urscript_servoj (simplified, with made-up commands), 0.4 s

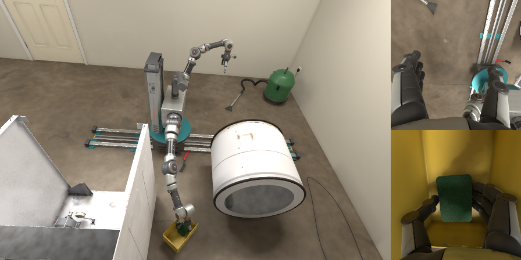R joints 6 77 -49 34 -76 46 -17, 251 -899 34, -9 -27 -96, -86 51 -7, 67, tips 0 -43 145, 23 42 146, 0 42 147, -23 41 147. L joints -16 143 19 59 -42 109 -95, 490 458 731, 0 0 -100, 0 -100 0, 126, tips 0 76 145, 23 -74 147, 0 -74 147, -23 -74 147. Torso joints 31. Base. Camera 245 -1444 1725, 1 70 -72, 99 7 8
right: servoj([0.1075, 1.3410, -0.8601, 0.5852, -1.3256, 0.8115, -0.3044])
right: rq_move(120)
right: set_thumb([0.000, -0.043, 0.145])
right: set_index([0.023, 0.042, 0.146])
right: set_middle([0.000, 0.042, 0.147])
right: set_ring([-0.023, 0.041, 0.147])
left: servoj([-0.2788, 2.5036, 0.3261, 1.0357, -0.7306, 1.9039, -1.6566])
left: rq_move(0)
left: set_thumb([0.000, 0.076, 0.145])
left: set_index([0.023, -0.074, 0.147])
left: set_middle([0.000, -0.074, 0.147])
left: set_ring([-0.023, -0.074, 0.147])
set_torso([0.031])
set_base([0.000, 0.000, 0.0000])

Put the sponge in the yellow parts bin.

right: servoj([0.0869, 1.3720, -0.8592, 0.6244, -1.3133, 0.8109, -0.2858])
right: rq_move(117)
right: set_thumb([0.000, -0.044, 0.145])
right: set_ring([-0.023, 0.043, 0.147])
left: servoj([-0.2783, 2.5024, 0.3259, 1.0364, -0.7310, 1.9035, -1.6568])
set_base([0.000, 0.000, -0.0001])
